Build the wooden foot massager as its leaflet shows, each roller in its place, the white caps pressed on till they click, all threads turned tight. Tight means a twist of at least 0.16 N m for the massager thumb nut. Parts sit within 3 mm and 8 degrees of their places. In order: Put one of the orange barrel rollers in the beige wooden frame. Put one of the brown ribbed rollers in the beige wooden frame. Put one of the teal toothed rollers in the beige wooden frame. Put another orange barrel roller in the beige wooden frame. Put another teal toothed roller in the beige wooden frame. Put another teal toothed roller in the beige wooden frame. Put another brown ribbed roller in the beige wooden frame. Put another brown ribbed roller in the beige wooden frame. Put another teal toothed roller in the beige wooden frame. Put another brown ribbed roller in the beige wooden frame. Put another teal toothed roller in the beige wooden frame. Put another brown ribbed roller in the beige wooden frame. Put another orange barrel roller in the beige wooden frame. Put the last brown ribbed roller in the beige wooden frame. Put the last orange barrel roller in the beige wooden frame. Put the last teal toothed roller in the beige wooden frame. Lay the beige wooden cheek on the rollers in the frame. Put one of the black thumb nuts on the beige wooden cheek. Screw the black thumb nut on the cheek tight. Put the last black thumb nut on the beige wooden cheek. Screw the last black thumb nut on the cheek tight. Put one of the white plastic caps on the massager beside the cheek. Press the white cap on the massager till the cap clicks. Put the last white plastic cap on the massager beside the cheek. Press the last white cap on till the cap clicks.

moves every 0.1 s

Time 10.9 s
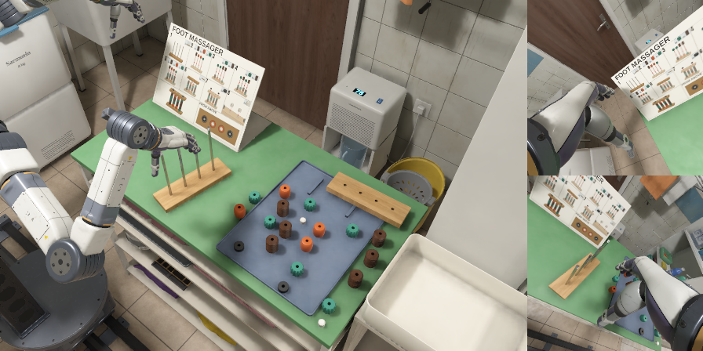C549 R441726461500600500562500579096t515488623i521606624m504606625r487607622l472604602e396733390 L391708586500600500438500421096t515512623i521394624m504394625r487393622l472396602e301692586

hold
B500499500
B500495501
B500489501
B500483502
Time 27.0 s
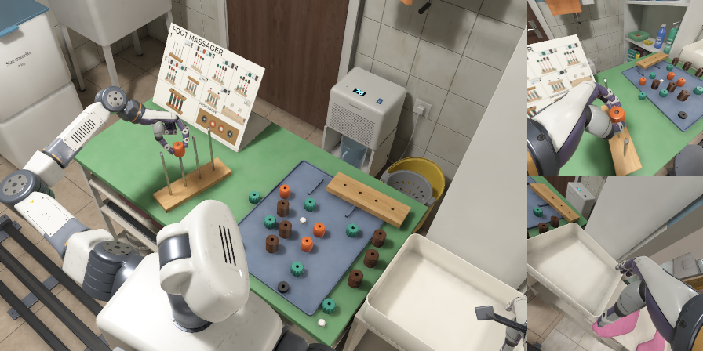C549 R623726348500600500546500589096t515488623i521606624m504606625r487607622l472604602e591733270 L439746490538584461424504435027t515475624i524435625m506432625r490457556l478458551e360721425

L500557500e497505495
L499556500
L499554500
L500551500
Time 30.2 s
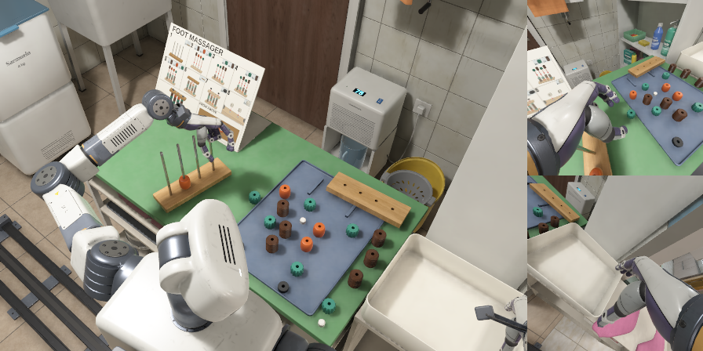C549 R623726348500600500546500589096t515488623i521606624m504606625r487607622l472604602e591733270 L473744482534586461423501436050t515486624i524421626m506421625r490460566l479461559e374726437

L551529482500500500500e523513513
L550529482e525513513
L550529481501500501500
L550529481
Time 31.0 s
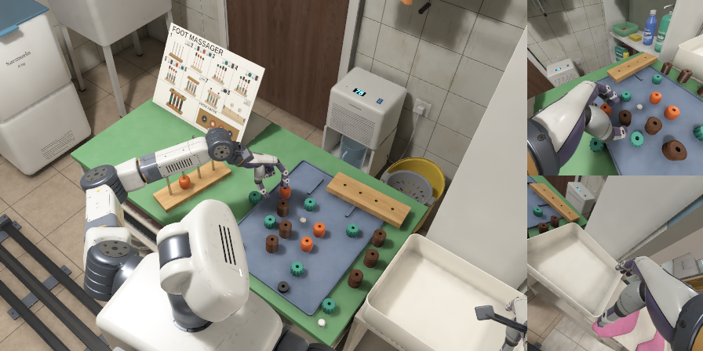C549 R623726348500600500546500589096t515488623i521606624m504606625r487607622l472604602e591733270 L511767469532587461423500436050t515486624i524421626m506421625r490460566l479461559e397739446

L522530492
L510527496
L502517499
hold
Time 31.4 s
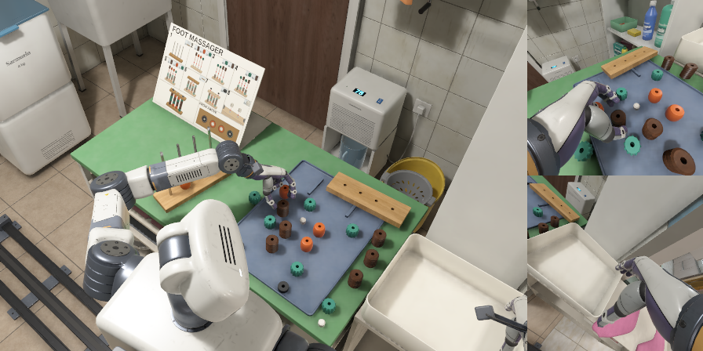C549 R623726348500600500546500589096t515488623i521606624m504606625r487607622l472604602e591733270 L515776467532587461423500436050t515486624i524421626m506421625r490460566l479461559e402744446

L500501500
hold
hold
L501507500t500495500i500505500m500505500
L501514500
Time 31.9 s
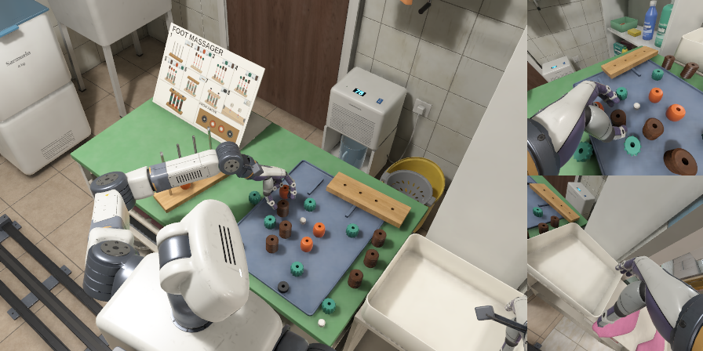C549 R623726348500600500546500589096t515488623i521606624m504606625r487607622l472604602e591733270 L515778468532587462423500436045t515484624i524423626m506423625r490460566l479461559e402744446

L500517499t500495500i500506500m500505500
L500513500t500496500i500506500m500505500
L500507500t500496500i500506500m500505500
Lt500496500i500506500m500505500
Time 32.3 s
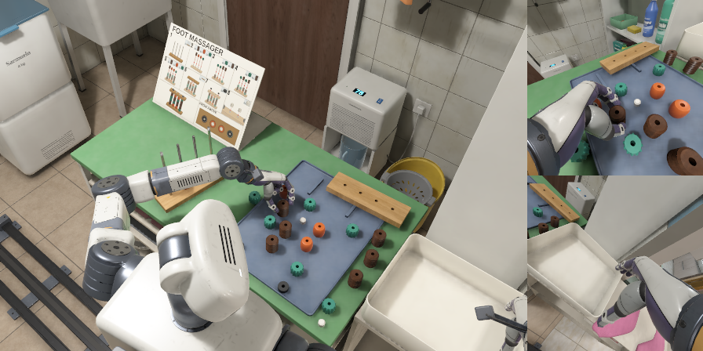C549 R623726348500600500546500589096t515488623i521606624m504606625r487607622l472604602e591733270 L515782467532587461423500436034t515479624i524430626m506429625r490460566l479461559e402747445

Lt500496500i500506500m500505500
Lt500500499i500502500m500505500
Lt500497499i500503499m500501499
Lt501490498i499504498m500503498r500499498l500500499
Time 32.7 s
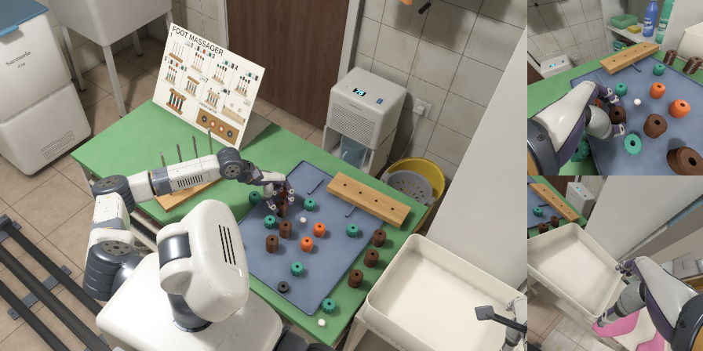C549 R623726348500600500546500589096t515488623i521606624m504606625r487607622l472604602e591733270 L515782467532587461423500436031t515479624i524433626m506432625r490460566l479461559e402747445

Lt501484497i499506498m500504498r500500497l500500497
L500498500t501484497i499507498m500506498
L500489500r500500497
L499478500r500500497l501499498
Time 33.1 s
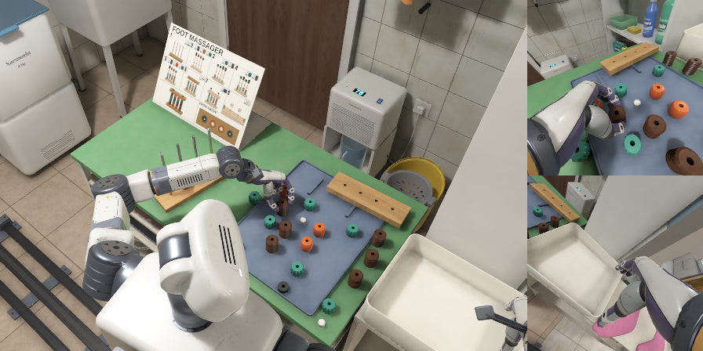C549 R623726348500600500546500589096t515488623i521606624m504606625r487607622l472604602e591733270 L515780467532587461423500436029t515476624i524433625m506432625r490460562l479460557e402746445

L491466501500499500500l501499498e491483505
L481461501r500500497l501499498e482479503
L466461502500499500500l500500498e470477498
L455465502500499500500
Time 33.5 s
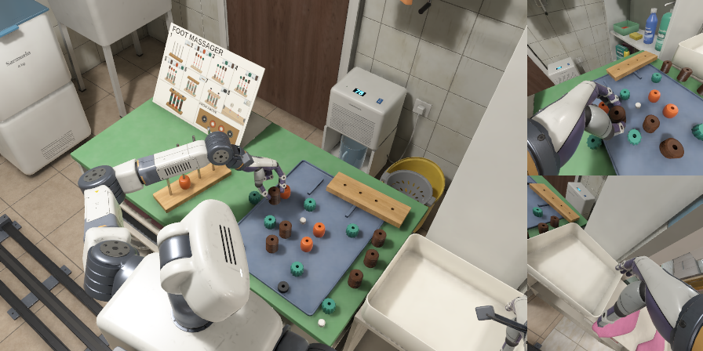C549 R623726348500600500546500589096t515488623i521606624m504606625r487607622l472604602e591733270 L506765468532587462424500435029t515476624i524433625m506432625r490460559l479460554e396739446

L449468503r500499497l500500498
L448469502500499500500
L449469502499499500500
L449469502499499500500t502486497r500499499l500499499
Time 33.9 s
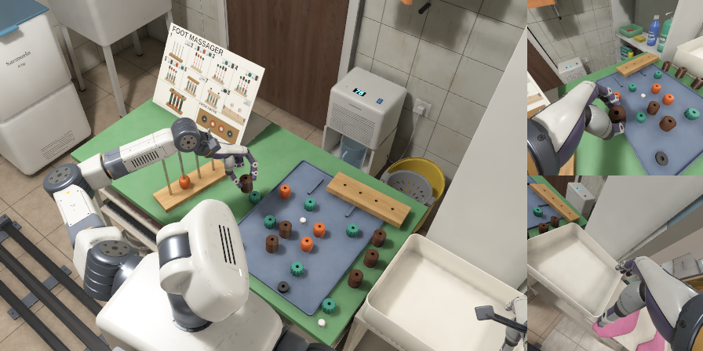C549 R623726348500600500546500589096t515488623i521606624m504606625r487607622l472604602e591733270 L486753468533587463425500433029t515476624i524433625m506432625r490459557l479459552e379731440

L449469503499499500500
L448469503500499500500
L449469503500499500500r499499499l500499499
L449469503500499500500
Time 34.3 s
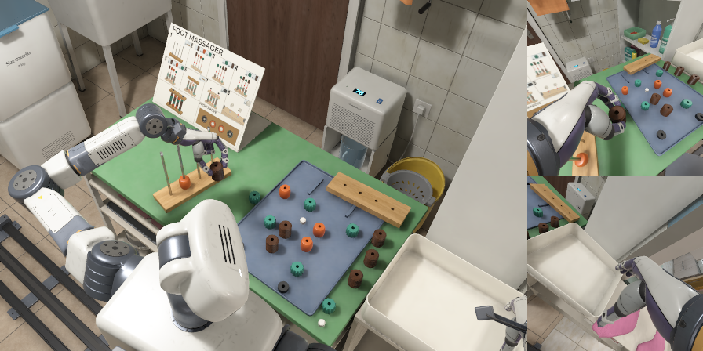C549 R623726348500600500546500589096t515488623i521606624m504606625r487607622l472604602e591733270 L466741469534587464427501432029t515477624i524433625m506432625r490458556l478458551e365722430

L448470505499498500500
L448472508
L447474514
L448477518500499501500
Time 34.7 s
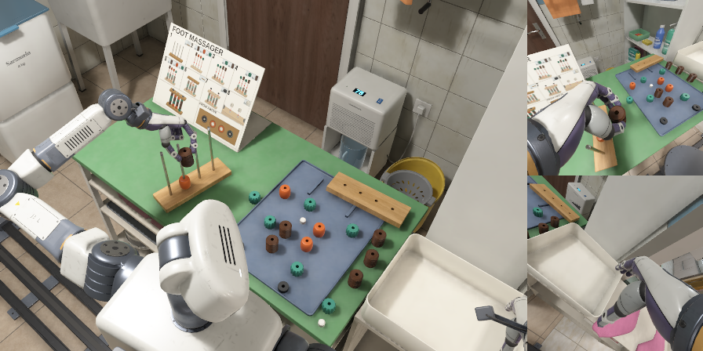C549 R623726348500600500546500589096t515488623i521606624m504606625r487607622l472604602e591733270 L445730473535586464428500431029t515477624i524433625m506432625r490458556l478458551e355713419

L451481521
L456486521500499500500
L467496517500499500500
L480506511
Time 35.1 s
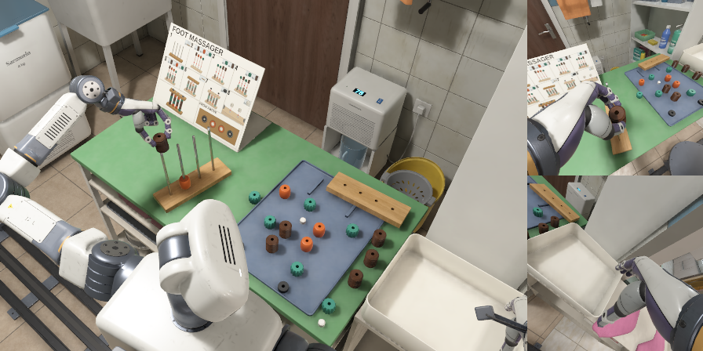C549 R623726348500600500546500589096t515488623i521606624m504606625r487607622l472604602e591733270 L430726480536587465429500429029t515477624i524433625m506432625r490458556l478458551e353710415

L491508505
hold
hold
hold
L501502500500500502500
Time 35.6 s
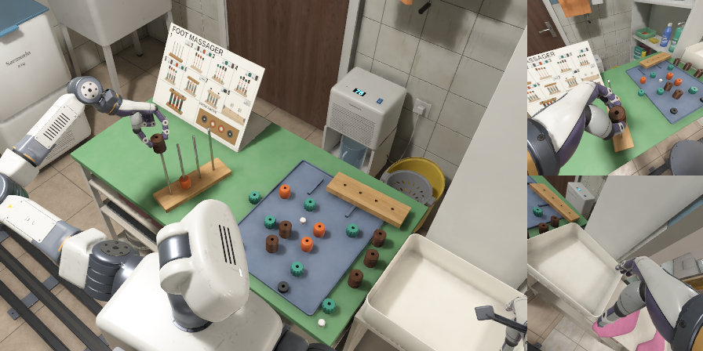C549 R623726348500600500546500589096t515488623i521606624m504606625r487607622l472604602e591733270 L428727481535587465429500429029t515477624i524433625m506432625r490458556l478458551e352710415

L502504501501500503500
L503506501501500504500
L503507501
L501508500500500502500
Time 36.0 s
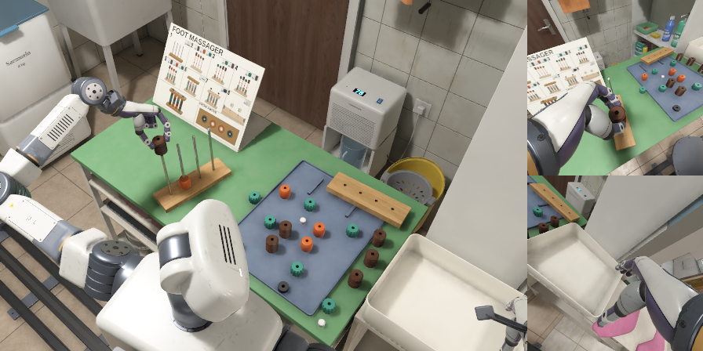C549 R623726348500600500546500589096t515488623i521606624m504606625r487607622l472604602e591733270 L429730481531588465429498429029t515477624i524433625m506432625r490458556l478458551e353710416

L500511500
L500520500
L500531500
L500544500
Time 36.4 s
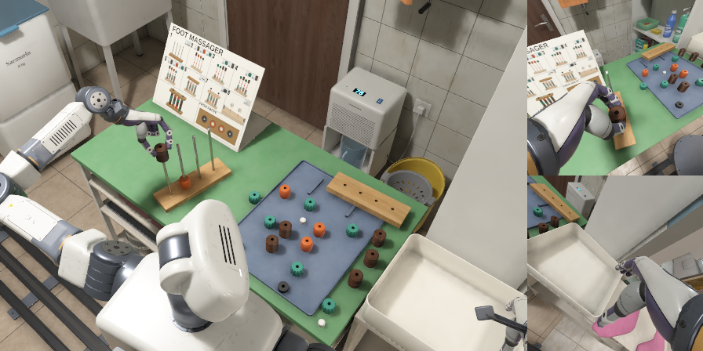C549 R623726348500600500546500589096t515488623i521606624m504606625r487607622l472604602e591733270 L429739481531589465429497429029t516477624i524433625m506432625r490458556l478458551e352710415

L500553500
L500559500
L500560500
L500558500
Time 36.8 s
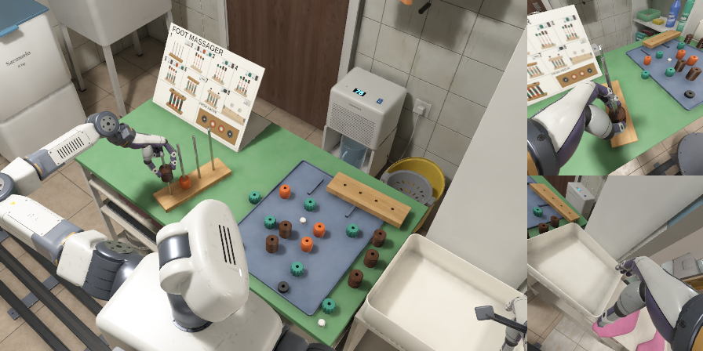C549 R623726348500600500546500589096t515488623i521606624m504606625r487607622l472604602e591733270 L429761481531588465429497429029t516477624i524433625m506432625r490458556l478458551e352710414

L500553500
L500543500
L500531500t500486496r500499500
L500516500
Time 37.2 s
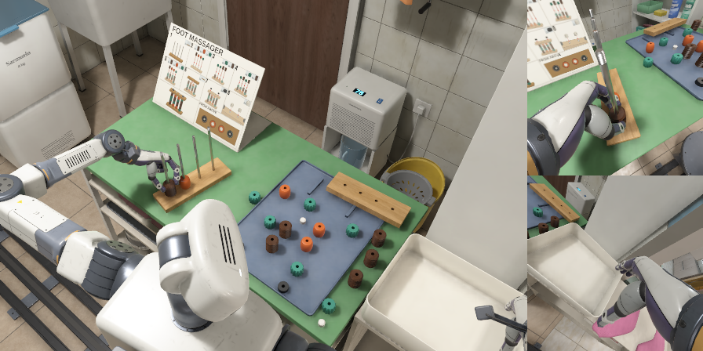C549 R623726348500600500546500589096t515488623i521606624m504606625r487607622l472604602e591733270 L429777481531588465429497429029t515477624i524433625m506432625r490457556l478458551e353713416

hold
hold
hold
L500500500t500493499i499504499m500503499
Lt501500500i500501500m500501500
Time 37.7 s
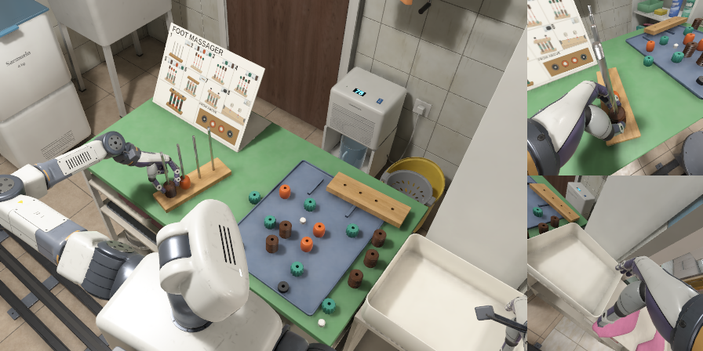C549 R623726348500600500546500589096t515488623i521606624m504606625r487607622l472604602e591733270 L429778481531589465429497429030t515477624i524433625m506432625r490457556l478458551e353714416

Lt500502500i500498500m500498500
L499497501t500504500i500495500m500496500
L495491505t500508500i500488500m500489500r500501502l500501501
L490483510t500508500r501503503l501502505
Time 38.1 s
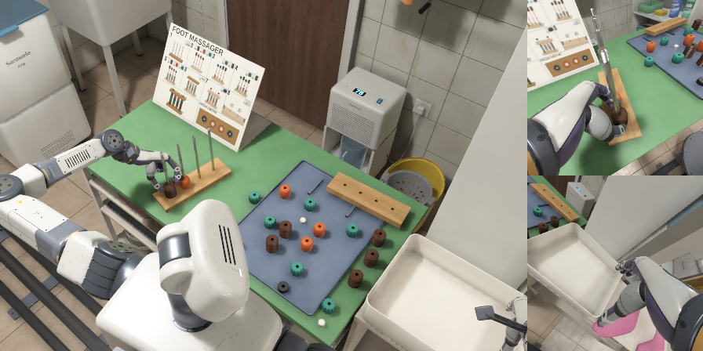C549 R623726348500600500546500589096t515488623i521606624m504606625r487607622l472604602e591733270 L428776482531589465429497429043t515483624i524425625m506425625r490458557l478458551e353714416

L486474514t500504500i500494500m500494500r500502506l500501503
L484465516r500501504l501502505
L488454512500499499500l500500503
L494446506r500500502
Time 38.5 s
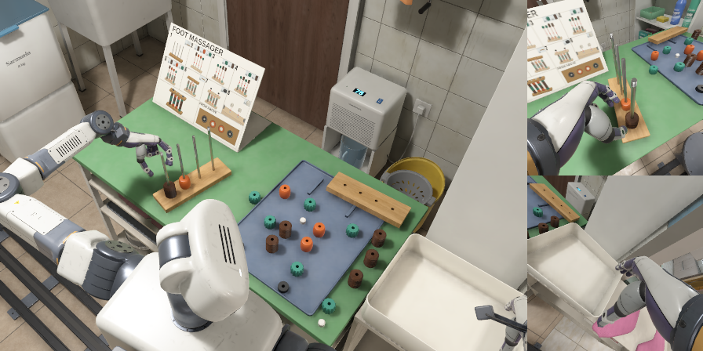C549 R623726348500600500546500589096t515488623i521606624m504606625r487607622l472604602e591733270 L423761487532588466430498429049t515485624i524421625m506421625r490459562l478460557e353712416

L499442501r500500502l500500502
L502442500500499500500r500500502
L511445499r500500502
L522451498499498499500r500500502l501500501
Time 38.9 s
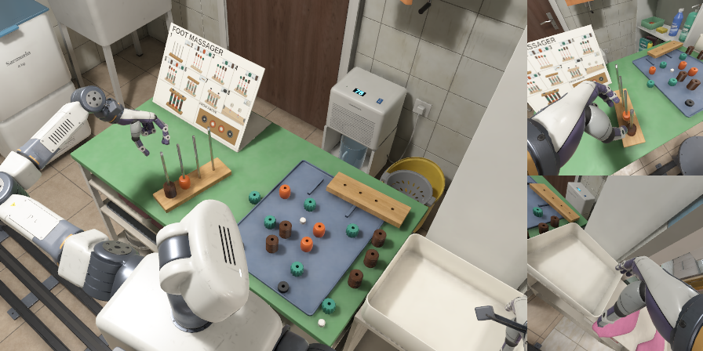C549 R623726348500600500546500589096t515488623i521606624m504606625r487607622l472604602e591733270 L425739487532588466431498428049t515485624i524421625m506421625r490460564l478460558e353711416

L537465496r500500502e511509518
L549479494499499499500l501501501e515509522
L556492493500499499500e519510524
L558498493
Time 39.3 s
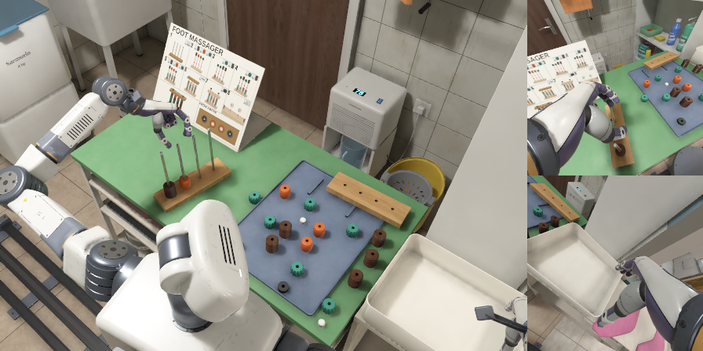C549 R623726348500600500546500589096t515488623i521606624m504606625r487607622l472604602e591733270 L444731485534588466432498426049t515485624i524421625m506421625r490460566l479461559e359715424

L558504493500499499500
L556510493500499499500
L552520494500498499500
L548529494500498499500
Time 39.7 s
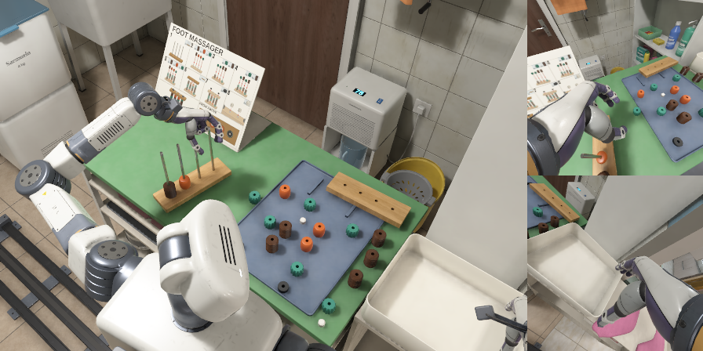C549 R623726348500600500546500589096t515488623i521606624m504606625r487607622l472604602e591733270 L465736483535588467434499425049t515485624i524421625m506421625r490460566l479461560e368720433

L542539494
L536545495500499499500
L533549496500499499500
L531549496500498499500
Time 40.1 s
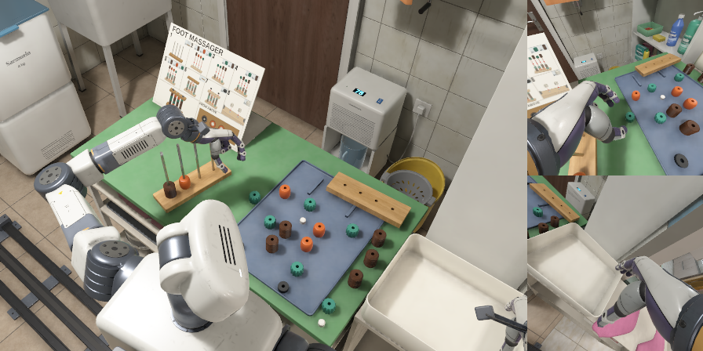C549 R623726348500600500546500589096t515488623i521606624m504606625r487607622l472604602e591733270 L480754481537587467434499424049t515485624i524421625m506421625r490460566l479461560e375728438

L531548496
L530548496500498499500
L526546497e516518504
L519542498
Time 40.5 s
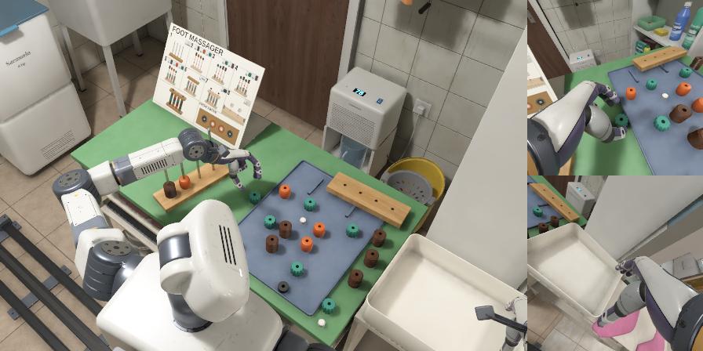C549 R623726348500600500546500589096t515488623i521606624m504606625r487607622l472604602e591733270 L491772480538586467436499423049t515485624i524421625m506421625r490460566l479461560e382736440

L511535499
L505528499
L501516500
hold
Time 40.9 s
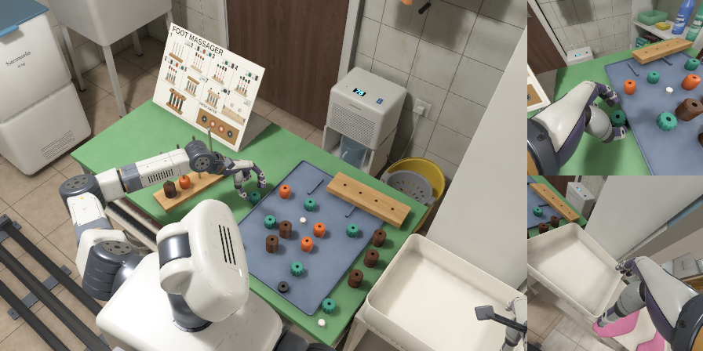C549 R623726348500600500546500589096t515488623i521606624m504606625r487607622l472604602e591733270 L493781480538587468436500423049t515485624i524421625m506421625r490460566l479461560e385741440

hold
hold
L500507500t500495500i500505500m500505500
L500515500
L500517499t500495500i500505500m500505500
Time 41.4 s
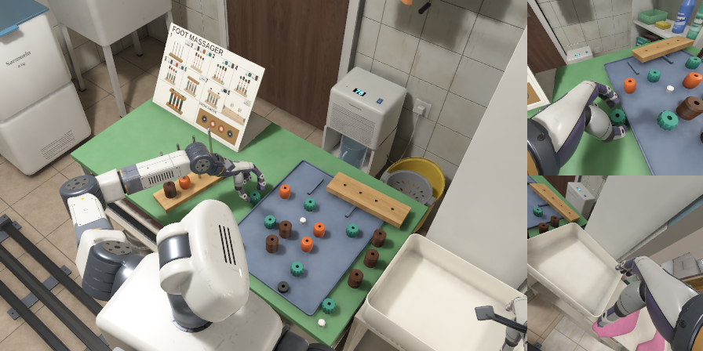C549 R623726348500600500546500589096t515488623i521606624m504606625r487607622l472604602e591733270 L493784480538587468436500423042t515482624i524425625m506425625r490460566l479461560e385742439

L500513500t500496500i500505500m500505500
L500507500t500497500i500505500m500505500
Lt500497500i500505500m500505500
Lt500497500i500505500m500505500
